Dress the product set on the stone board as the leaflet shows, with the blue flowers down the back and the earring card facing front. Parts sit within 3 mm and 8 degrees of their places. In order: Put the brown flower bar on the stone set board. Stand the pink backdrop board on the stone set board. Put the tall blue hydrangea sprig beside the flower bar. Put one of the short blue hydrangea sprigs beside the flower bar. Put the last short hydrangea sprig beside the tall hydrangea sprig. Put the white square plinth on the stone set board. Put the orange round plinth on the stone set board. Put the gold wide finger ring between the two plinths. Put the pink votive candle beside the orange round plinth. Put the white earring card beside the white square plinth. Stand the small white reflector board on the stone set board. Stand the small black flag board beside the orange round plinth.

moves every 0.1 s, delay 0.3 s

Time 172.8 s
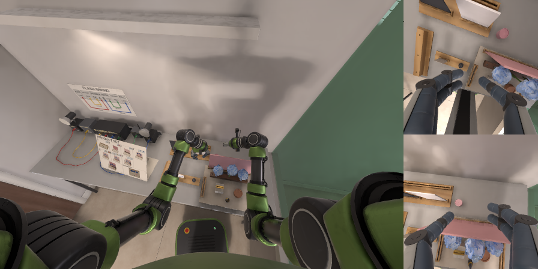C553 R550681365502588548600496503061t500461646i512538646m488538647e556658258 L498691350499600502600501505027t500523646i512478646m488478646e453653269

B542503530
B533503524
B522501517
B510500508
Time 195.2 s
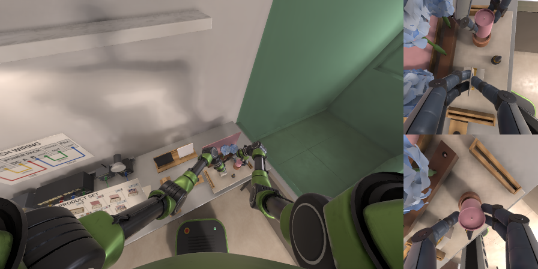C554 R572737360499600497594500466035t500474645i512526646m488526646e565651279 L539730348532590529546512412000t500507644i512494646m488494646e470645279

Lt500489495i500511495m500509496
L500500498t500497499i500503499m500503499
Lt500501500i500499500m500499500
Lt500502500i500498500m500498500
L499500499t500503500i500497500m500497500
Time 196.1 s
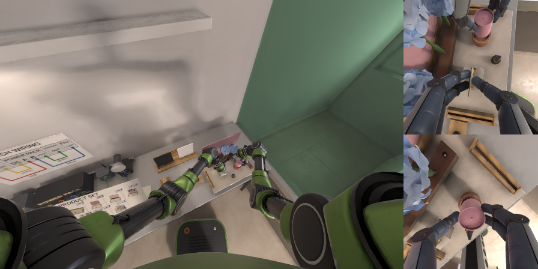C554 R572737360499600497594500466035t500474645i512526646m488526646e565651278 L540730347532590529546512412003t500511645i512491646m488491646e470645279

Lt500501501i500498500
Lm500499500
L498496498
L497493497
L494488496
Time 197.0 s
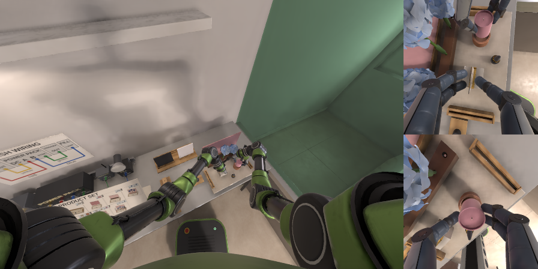C554 R572737360499600497594500466035t500474645i512526646m488526646e565651278 L538727347532590529546512412013t500516646i512485646m488486646e468647276

L493485496
hold
hold
hold
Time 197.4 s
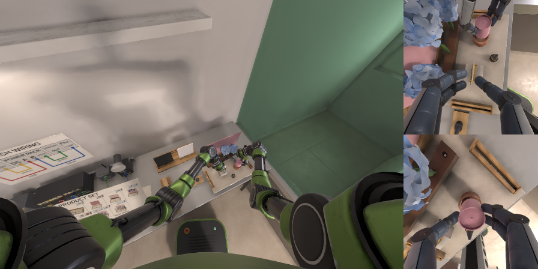C554 R572737360499600497594500466035t500474645i512526646m488526646e565651278 L536721346532590529546512412013t500516646i512485646m488486646e466649273

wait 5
R498501498501500499500
R497503498
R496505497502500498500
R496505497
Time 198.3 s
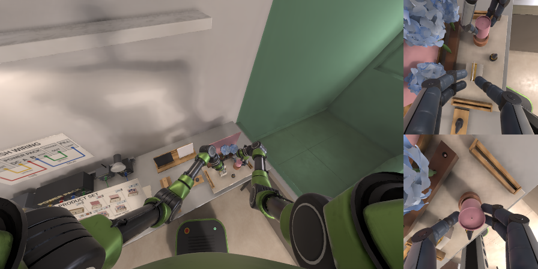C554 R572737360499600497594500466035t500474645i512526646m488526646e565651278 L536720346532590529546512412013t500516646i512485646m488486646e465649273

R496506498
R498506499
R498506499
R499506499
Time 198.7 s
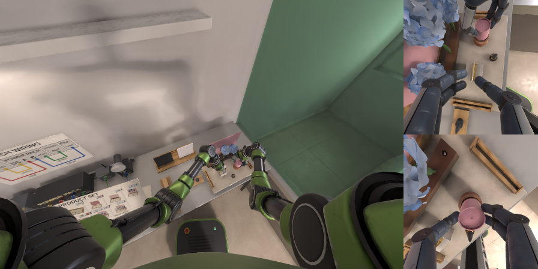C554 R571739360500600498594499466035t500474645i512526646m488526646e564652277 L536720346532590529546512412013t500516646i512485646m488486646e465649272

R499506499
R499506499
R499504499
hold
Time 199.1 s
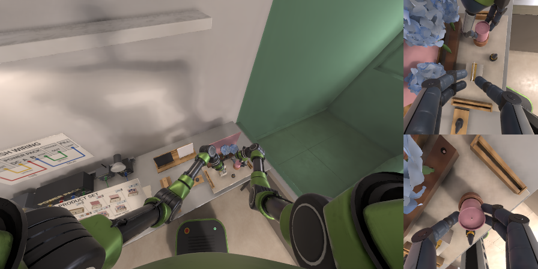C554 R571741360500600498594499466035t500474645i512526646m488526646e564652278 L536720346532590529546512412013t500516646i512485646m488486646e465649273

R499499499
hold
hold
hold
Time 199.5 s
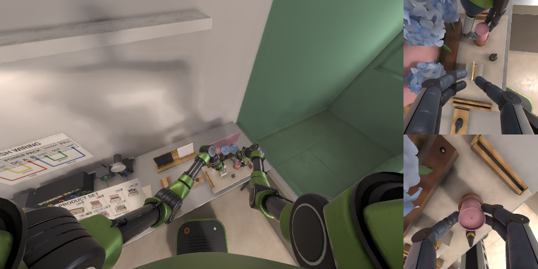C554 R571742361501600499594499466035t500474645i512526646m488526646e565651279 L536720346532590529546512412013t500516646i512485646m488486646e465649273

R499499498
hold
Rt500510497i500490497m500489497 Lt500505500i500495500m500495500
Rt500502500i500498500m500498500
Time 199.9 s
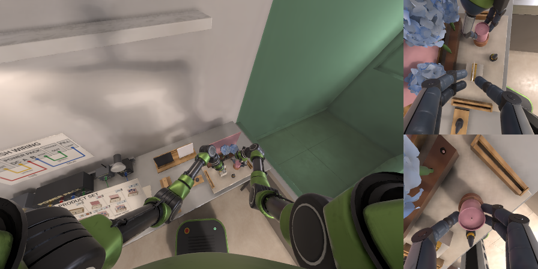C554 R571742360500600498594499466035t500474645i512526646m488526646e565651279 L536720346532590529546512412013t500516646i512485646m488486646e465649273

Rt500499500i500501500m500501500
Rt500498500i500503500m500503500
Rt500497500i500504500m500504500
Rt500494500i500506500m500506500
Rt500493500i500506500m500506500
hold
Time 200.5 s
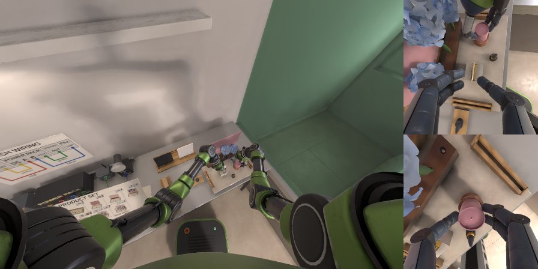C554 R571742360500600498594499466040t500471645i512529646m488529647e565652278 L536720346532590529546512412022t500520646i512481646m488481646e465649273

hold
hold
R499498499 L497498499
R499495499 L491496498
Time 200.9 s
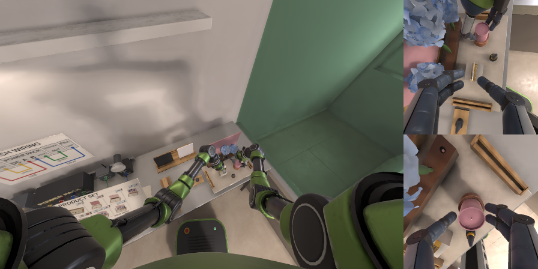C554 R571742360500600498594499466053t500464645i512535646m488535647e565652278 L536720346532590529546512412023t500521646i512481646m488481646e465649273

R499491498 L482494497
R499485498 L469492496501499500500
R499477498501499500500 L456491495502499500500
R498468497502499500500 L444490495502499499500
R496459493503498500500 L438491495502499499500
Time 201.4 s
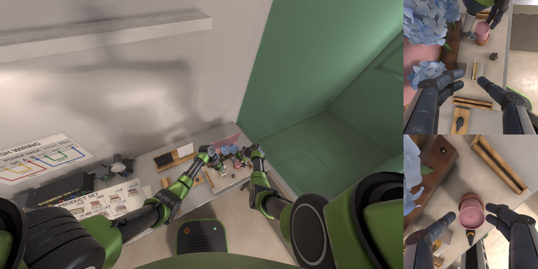C554 R571741360500600498594499466054t500464645i512535646m488535647e564652277 L533719345532590529546512412023t500521646i512481646m488481646e462651270

R495451489505496500500 L439493496502499499500
R493446484507495500500 L448495496502499499500
R492442480509494500500 L461497497
R491440477509494500500 L474499498
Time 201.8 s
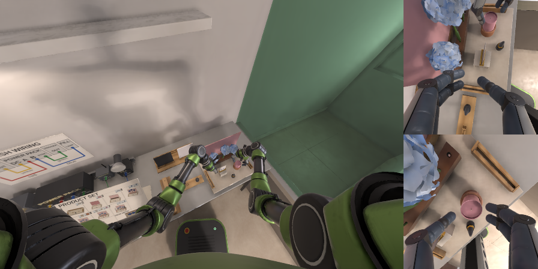C554 R571731359500600501595500467054t500464645i512535646m488535647e562654271 L516717344533589531547513413023t500521646i512481646m488481646e454655262

R490439476509494500500 L486499499501500500500
R490442477509495500500
R491449479508495500500
R493458482506496500500
